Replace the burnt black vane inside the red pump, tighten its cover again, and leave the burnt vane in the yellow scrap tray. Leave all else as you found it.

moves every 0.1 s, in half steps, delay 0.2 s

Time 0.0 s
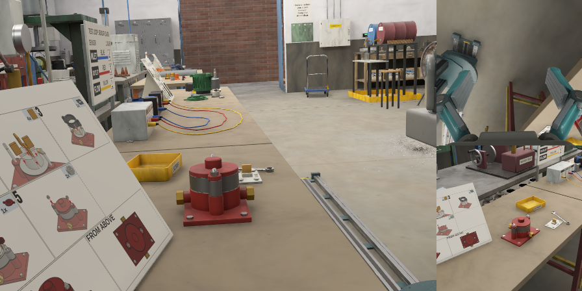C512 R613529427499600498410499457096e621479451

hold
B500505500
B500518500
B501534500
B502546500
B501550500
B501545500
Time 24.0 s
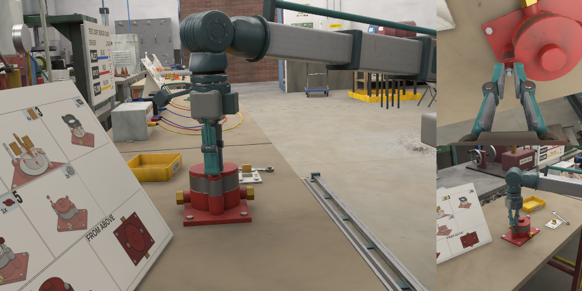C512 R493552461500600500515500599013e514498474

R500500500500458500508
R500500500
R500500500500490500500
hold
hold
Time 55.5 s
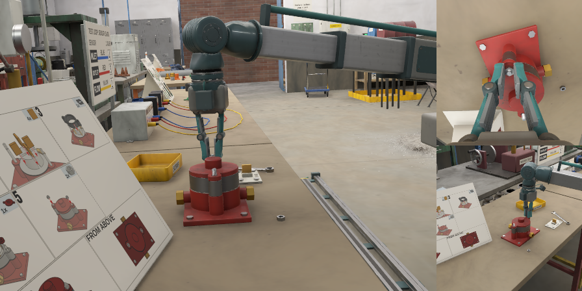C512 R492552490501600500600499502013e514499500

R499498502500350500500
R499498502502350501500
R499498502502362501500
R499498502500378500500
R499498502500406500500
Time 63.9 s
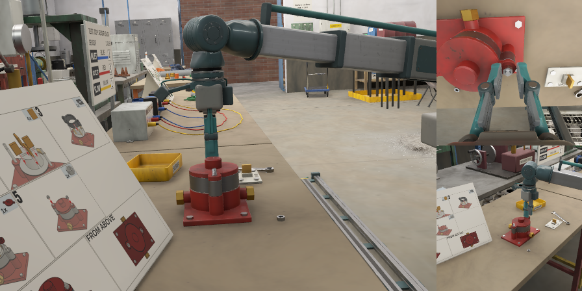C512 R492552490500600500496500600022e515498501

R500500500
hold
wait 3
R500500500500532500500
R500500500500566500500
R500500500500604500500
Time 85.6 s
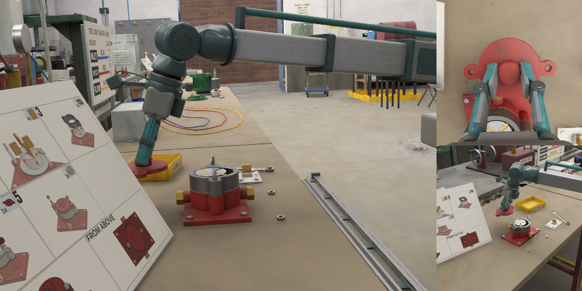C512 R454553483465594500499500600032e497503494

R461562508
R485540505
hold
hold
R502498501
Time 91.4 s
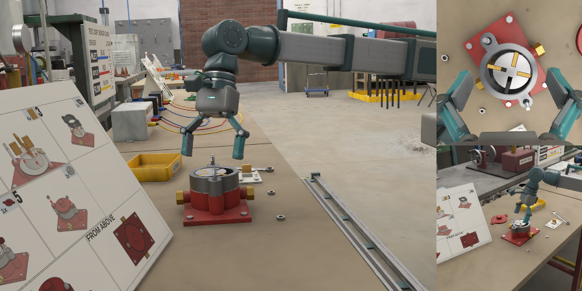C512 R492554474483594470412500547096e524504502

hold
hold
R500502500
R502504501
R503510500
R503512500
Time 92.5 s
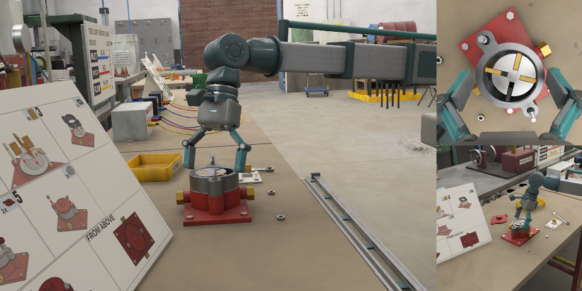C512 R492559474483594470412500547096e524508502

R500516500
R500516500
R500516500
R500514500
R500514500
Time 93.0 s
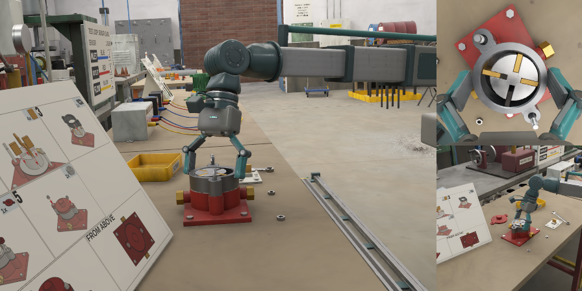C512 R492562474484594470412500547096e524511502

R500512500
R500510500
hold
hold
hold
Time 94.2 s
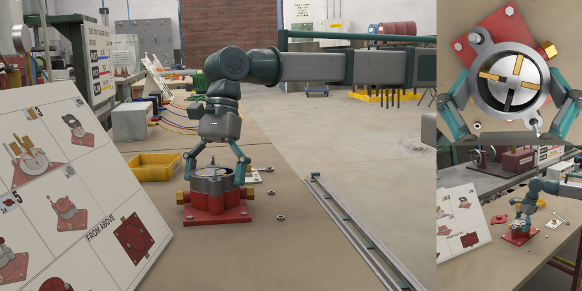C512 R492564474483594470412500547094e524513502

R500490500
R500474500
R500456500
R500438500
R502434501
R502430501
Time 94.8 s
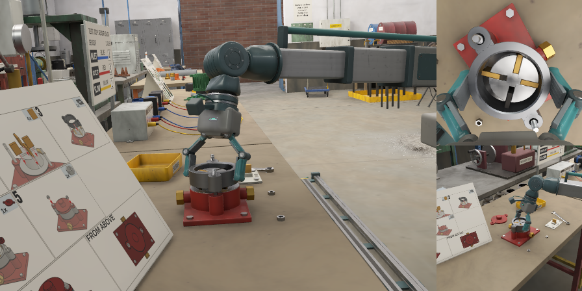C512 R492559474484594470412500547094e524508502

R502428501
R502428501
R506438481
R514452451
R524474412
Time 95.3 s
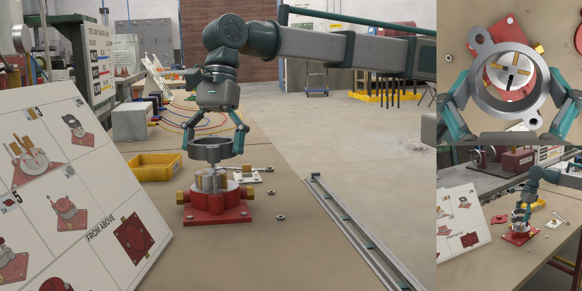C512 R492547474483594470412500547094e524497502

R532500382
R538522363
R541534353
R541544356
R539556361
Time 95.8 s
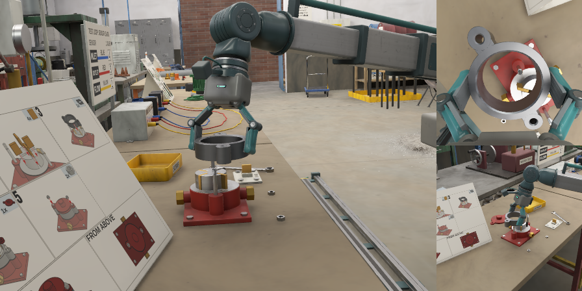C512 R498547452484594470412500547094e528498482

R533568383
R527582412
R518584444
R511580470
R506558487
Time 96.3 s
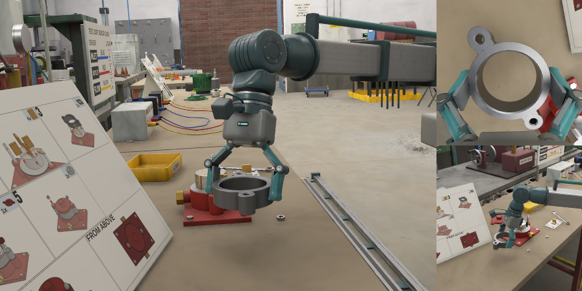C512 R504562429484594470412500547094e533511462

R504534495
R502510501
hold
hold
hold
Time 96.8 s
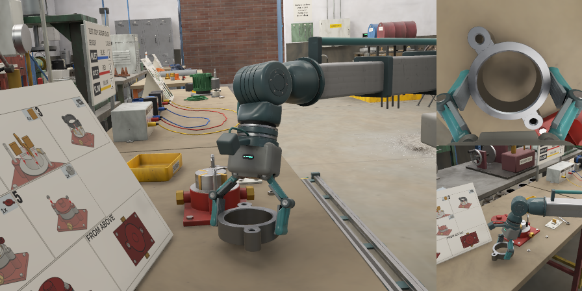C512 R505570427483594470412500547094e534518460

hold
hold
R502494501
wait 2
R502506501
R502516501
R502524501
R502522501
R502512501
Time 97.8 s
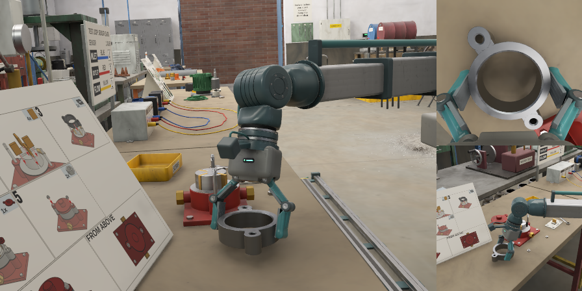C512 R505573427484594470412500547094e534520461

hold
hold
hold
R500500500500500500510
hold
R500488500
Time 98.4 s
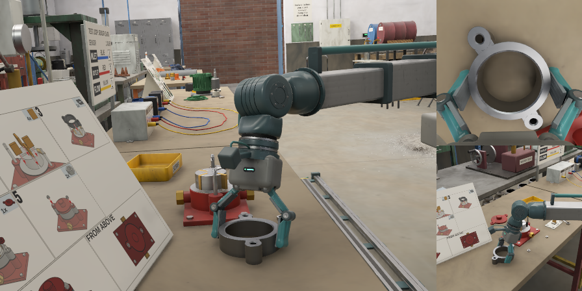C512 R505575427483594470412500547094e534522461

R500470500
R500452500
R500436500
R500428503
R499422504
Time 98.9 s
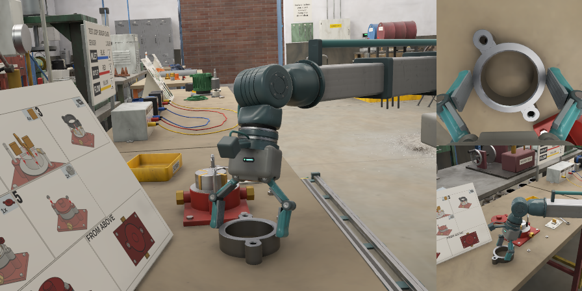C512 R505569427483594470412500547096e534517460

R497422521501502498460
R495426551505504494460
R490438587511510491460
R487454619516514485500
R484466637520520483460
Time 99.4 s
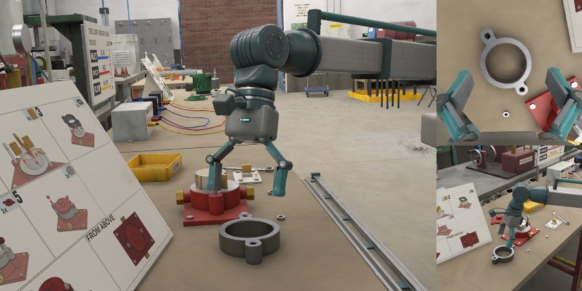C512 R504555432484594471412500548094e533506463

R483474647526522480460
R483476653527524481460
R483476653527524481465
R484484648526522483500
R485496638523520486500
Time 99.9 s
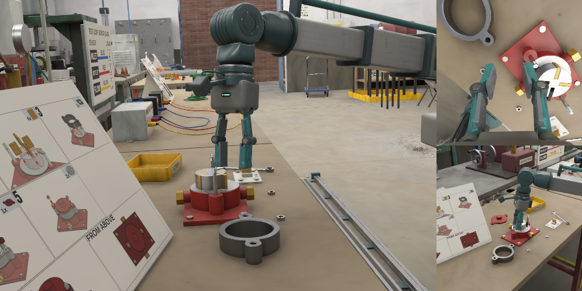C512 R501548462494599489421502561023e525496482

R489516610516514490500
R492536570
R495540536505504497500
R498530511
hold
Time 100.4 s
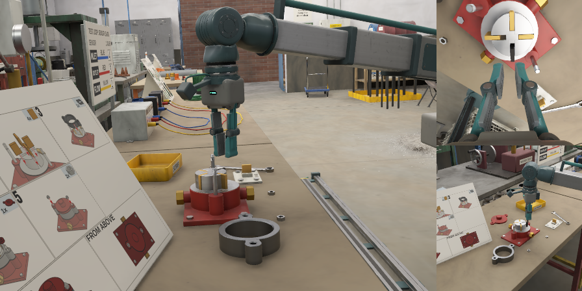C512 R499551483500600499427501569016e521498495

hold
R500500500
hold
R500502500
R500512500
R500524500
R500532500
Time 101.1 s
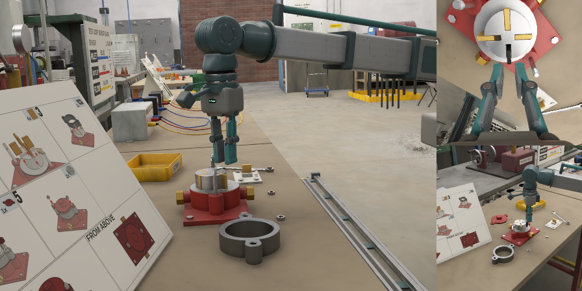C512 R499553483501600500427500569016e520500495

R500534500
R500526500
hold
hold
hold
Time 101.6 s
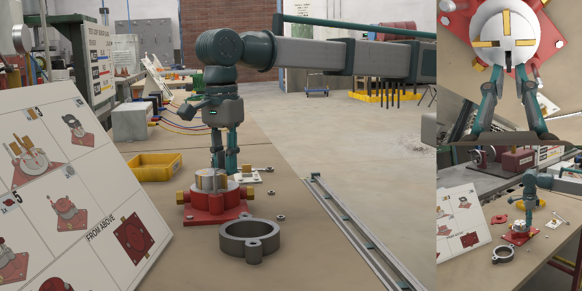C512 R499559483501600500427500569016e520505495

hold
hold
R500500500502500501484
hold
hold
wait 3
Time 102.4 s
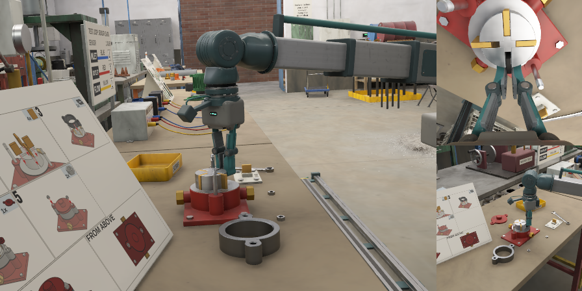C512 R499559483500600501427500569006e521505494

R500496500
R500482500
R500462500
R500446500
R500438500
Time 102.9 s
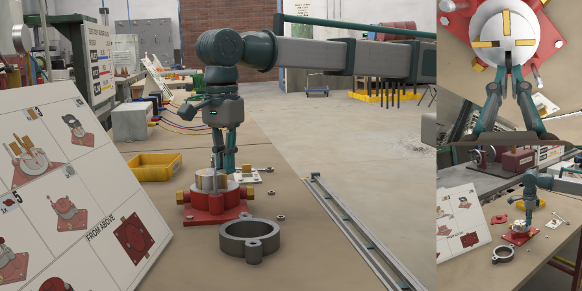C512 R499557483500600501427500569005e521503494

R496432505
R491432516499500502500
R472454547497502503500
R452480583495504506500
R432508614492506509500
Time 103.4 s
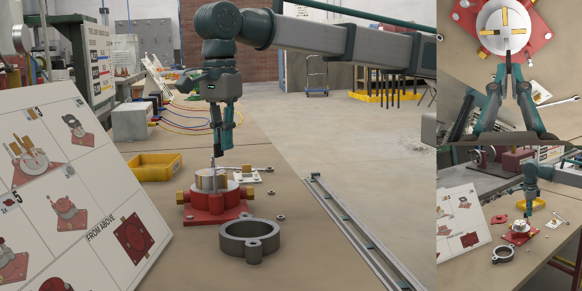C512 R497544485499600500427499569005e520492496

R425526628489508512500
R422534634487510515500
R421536636487510515500
R420534637487510518500
R420534637487510518500
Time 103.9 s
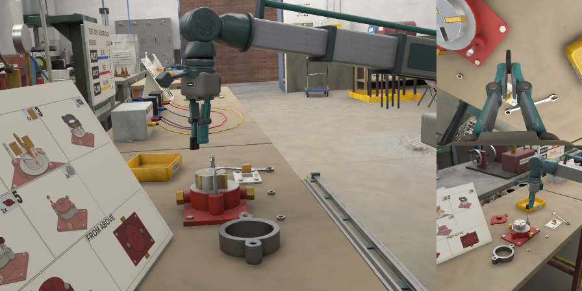C512 R483548509492599493431500573005e511496521

R420536637486510517500
R421536636487510515500
R420534634488510514500
R425534628489508512500
R436528609492506509500
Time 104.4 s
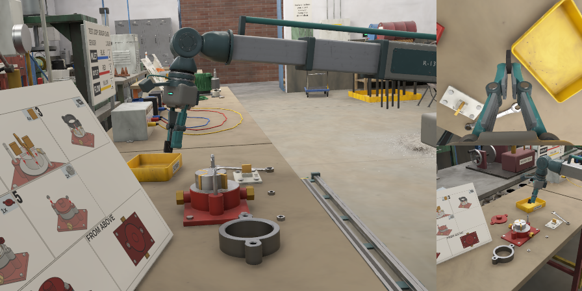C512 R467555537480597484437500577005e503503549

R453522584493504508500
R471512552
hold
hold
hold
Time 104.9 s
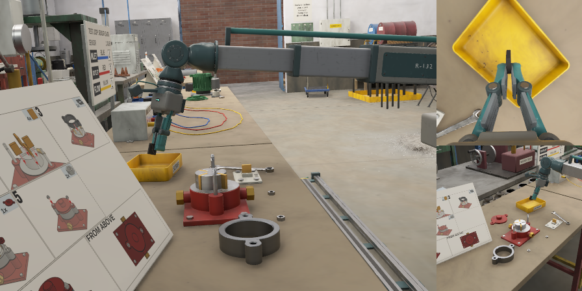C512 R458559552476595481439500579005e497507564

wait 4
R500502497
hold
hold
R500500500
hold
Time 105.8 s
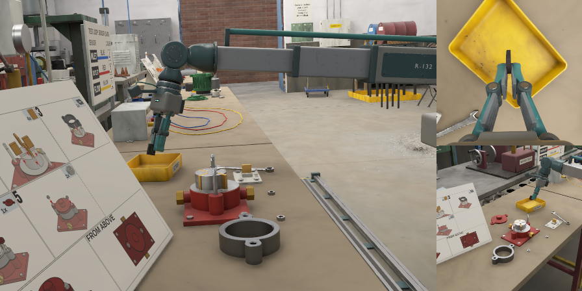C512 R457560552475595481439500579005e496508565

hold
R502522501
R502544501
R502560501
R499558502
R502540501
R500522500
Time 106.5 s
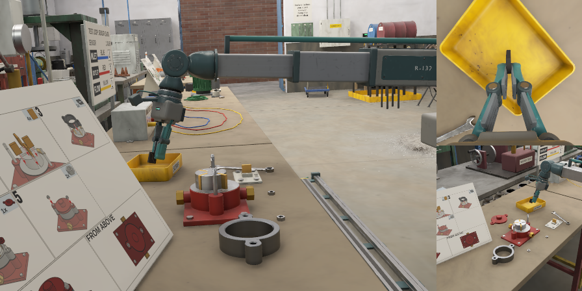C512 R458567553475595481439500579005e497514565

R500508500
hold
hold
hold
R500500500500500500512
hold
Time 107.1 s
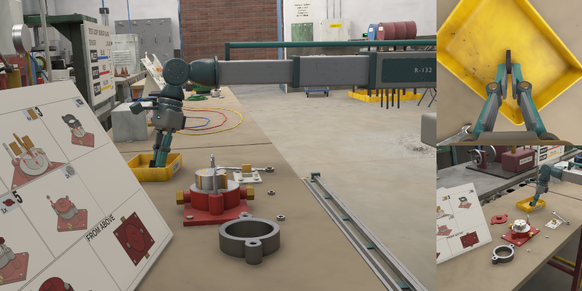C512 R458570553475595481439500579005e497517565

hold
hold
hold
hold
R500488500
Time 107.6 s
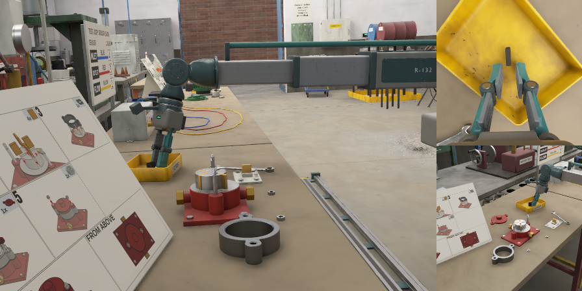C512 R458570553475595481439500579018e497517565

R500466500
R500444500
R501426498
R516426490504486501500
R541436477513462503500
R566456464523430504500
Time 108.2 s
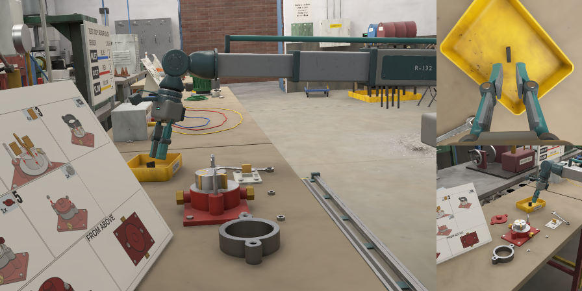C512 R458561553475595481439500579018e497508565

R584476456532400506500
R590492451536380508500
R590500451534368506500
R585502455533362505500
R581502456531360501500
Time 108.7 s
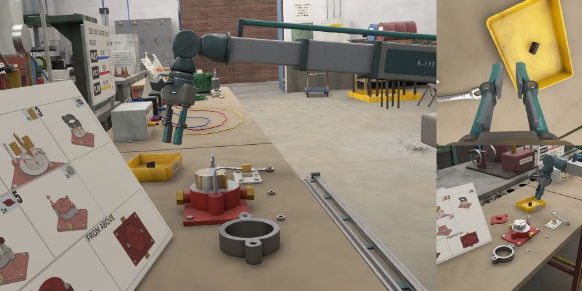C512 R471554545481597486406486533018e508502555

R579502458530360499500
R579502455525360498500
R582502455524358497500
R588502452521358494500
R590504451518362492500
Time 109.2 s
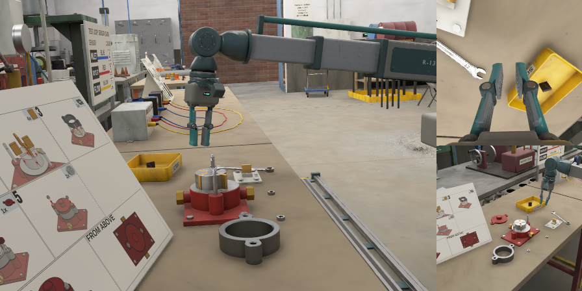C512 R488555536491599493421488440018e519502544

R592512450514372491500
R579526458511400491500
R555544471505438494500
R530546484503470497500
R514534493
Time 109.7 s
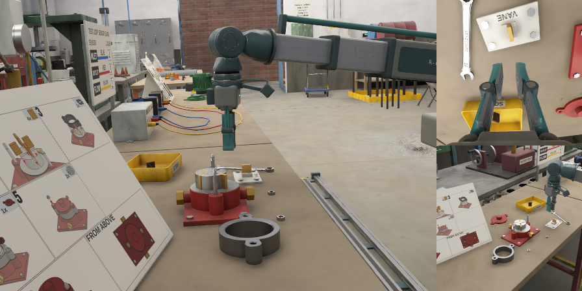C512 R505557527499600500494500400018e530505533

hold
R501506498
hold
hold
R500512500
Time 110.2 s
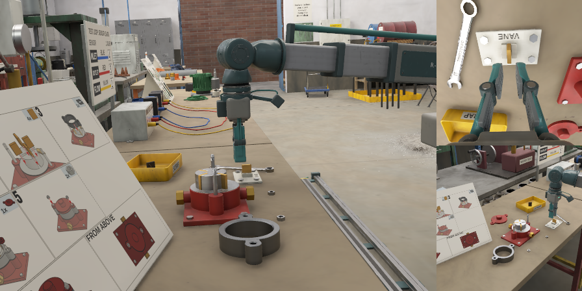C512 R508563526500600500503500400018e532508533

R500524500
R500536500
R500538500
R500528500
hold
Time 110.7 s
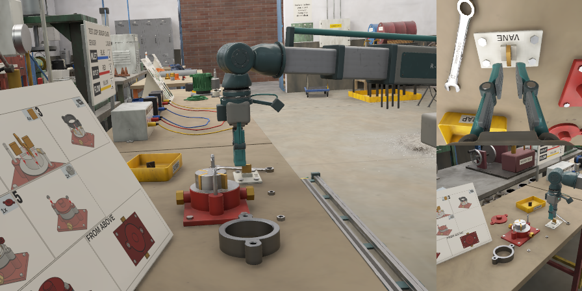C512 R507566526500600500502500400018e532512533

hold
hold
hold
R500500500500500500482
hold
hold
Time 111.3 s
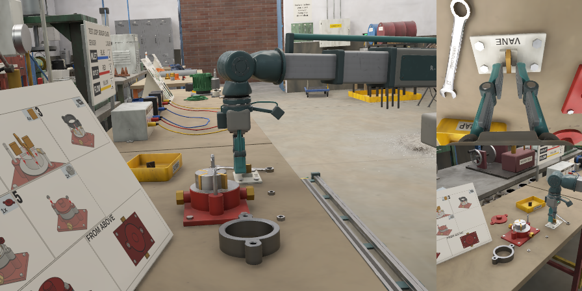C512 R507569526500600500502500400018e532514533

hold
hold
hold
R500490500
R500472500
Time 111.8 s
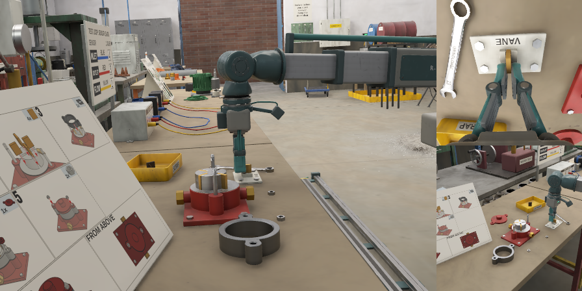C512 R507569526500600500502500400005e532514533

R500452500
R500440500
R500434494500506500500
R496428480499518502500
R492432464496544505500
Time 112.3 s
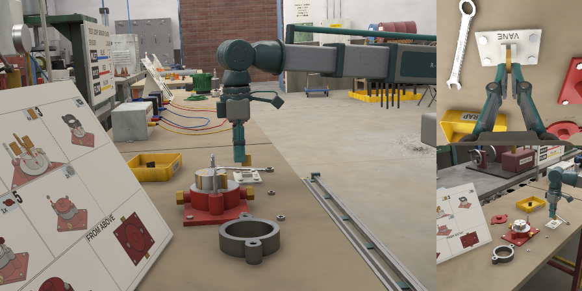C512 R507562526500600500502500400005e532509533

R488446444492580509500
R486462434488610514500
R483474429484630515500
R481476422480636514500
R480476411477636511500
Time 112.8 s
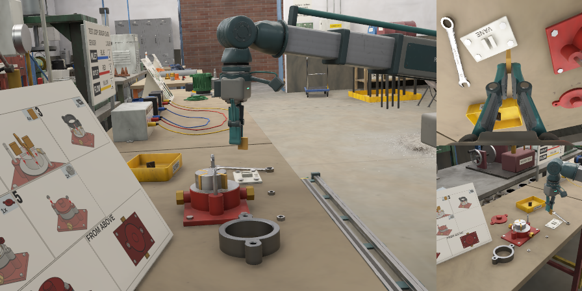C512 R505550515492600497451494413005e533498525

R480478405479636503500
R481482406483638493500
R482484415488638484500
R483488422491640476500
R487492427497636476500
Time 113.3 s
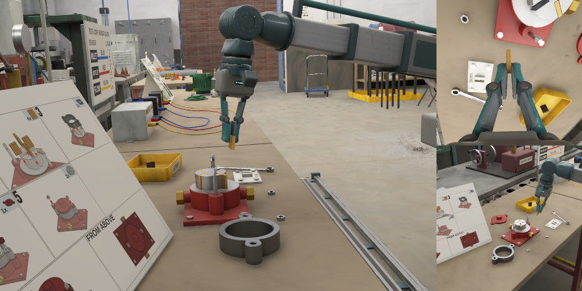C512 R501546498487599495401487490005e531494510

R487500427499632477500
R489516437502606483500
R493536454502568489500
R495542475
R498532490
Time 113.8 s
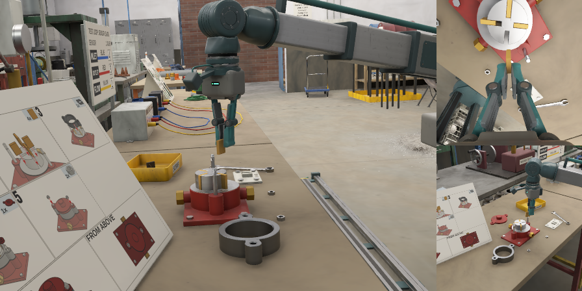C512 R499547484500600500424500565005e521494496

hold
hold
hold
hold
hold
R501504498
